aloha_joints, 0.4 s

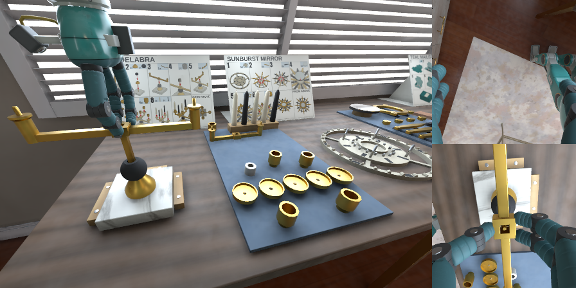R joints 91 41 -66 95 85 -93 94, 475 -55 174, 2 0 -100, 93 -36 2, 20, tips 0 -18 144, 12 19 146, -12 19 145. L joints 88 137 -54 120 -55 102 -77, 221 468 396, 0 0 -100, 0 -100 0, 126, tips 0 75 145, 12 -74 147, -12 -74 147. Torso joints 465. Base. Head -34 30. Camera 182 -51 278, 72 -48 -50, -56 -83 0
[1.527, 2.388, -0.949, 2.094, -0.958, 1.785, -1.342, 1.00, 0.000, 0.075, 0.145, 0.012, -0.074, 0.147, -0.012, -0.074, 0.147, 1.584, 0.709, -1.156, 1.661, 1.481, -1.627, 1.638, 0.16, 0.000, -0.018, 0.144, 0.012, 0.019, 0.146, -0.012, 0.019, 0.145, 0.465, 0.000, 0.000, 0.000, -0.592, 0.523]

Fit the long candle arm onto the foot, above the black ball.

[1.528, 2.388, -0.949, 2.094, -0.958, 1.784, -1.342, 1.00, 0.000, 0.075, 0.145, 0.012, -0.074, 0.147, -0.012, -0.074, 0.147, 1.555, 0.700, -1.171, 1.658, 1.450, -1.602, 1.635, 0.04, 0.000, 0.004, 0.133, 0.012, 0.000, 0.138, -0.012, 0.000, 0.138, 0.465, 0.000, 0.000, 0.000, -0.592, 0.523]
